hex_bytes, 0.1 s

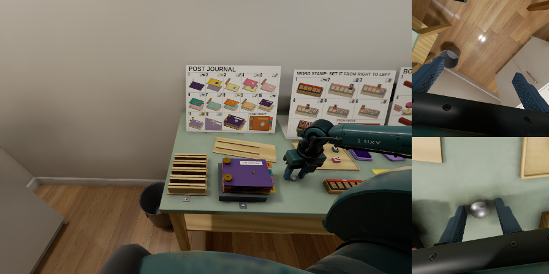R 321 526 375, 0 100 1, 100 0 10, 46. L -414 126 64, 0 100 0, -93 0 -37, 110. Base. Head -22 42. Camera 541, 0 67 74, 100 0 0

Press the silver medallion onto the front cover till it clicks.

8037FB807800800800F10800800800800800800000800800800800800
